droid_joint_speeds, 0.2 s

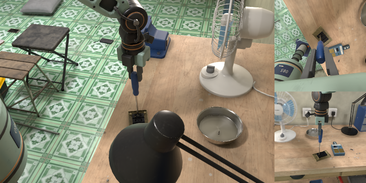R joints 27 36 12 98 -9 47 135, 567 -181 183, 0 0 -100, 56 -83 0, 19. Torso joints 248. Camera 269 -783 775, 32 65 -69, 87 -49 -5

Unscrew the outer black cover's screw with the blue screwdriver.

[0.34, 0.07, 0.47, 0.01, -0.41, 0.03, -1.21, 1.00, 0.001]
